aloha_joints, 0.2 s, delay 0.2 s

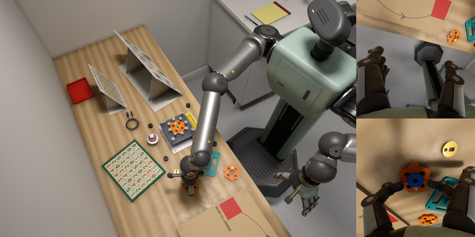R joints 97 -6 -128 48 -64 31 -89, 655 -24 21, -1 0 -100, -53 -85 1, 46, tips 0 -33 129, 23 99 132, 0 31 131, -23 100 131. L joints 151 47 -132 120 -78 36 -118, 439 283 276, 0 0 -100, 0 -100 0, 126, tips 0 76 145, 23 -74 147, 0 -74 147, -23 -74 147. Torso joints 697. Base. Camera 887 263 1222, -29 -43 -86, -80 60 -4
[2.633, 0.824, -2.304, 2.098, -1.356, 0.627, -2.058, 1.00, 0.000, 0.076, 0.145, 0.023, -0.074, 0.147, 0.000, -0.074, 0.147, -0.023, -0.074, 0.147, 1.692, -0.109, -2.238, 0.834, -1.115, 0.540, -1.557, 0.36, 0.000, -0.033, 0.129, 0.023, 0.099, 0.132, 0.000, 0.031, 0.131, -0.023, 0.100, 0.131, 0.697, 0.000, 0.000, 0.000]

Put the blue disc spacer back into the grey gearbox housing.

[2.633, 0.824, -2.304, 2.098, -1.356, 0.627, -2.058, 1.00, 0.000, 0.076, 0.145, 0.023, -0.074, 0.147, 0.000, -0.074, 0.147, -0.023, -0.074, 0.147, 1.669, -0.115, -2.248, 0.814, -1.102, 0.536, -1.558, 0.37, 0.000, -0.033, 0.129, 0.023, 0.103, 0.129, 0.000, 0.031, 0.131, -0.023, 0.103, 0.128, 0.697, 0.000, 0.000, 0.000]
